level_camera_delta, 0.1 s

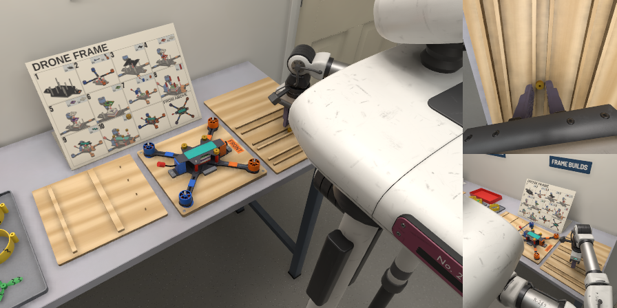R 199 764 910, 0 100 0, -76 0 65, 23. Base. Camera 800, 2 70 71, 100 -2 0

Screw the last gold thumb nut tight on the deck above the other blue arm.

R500506500
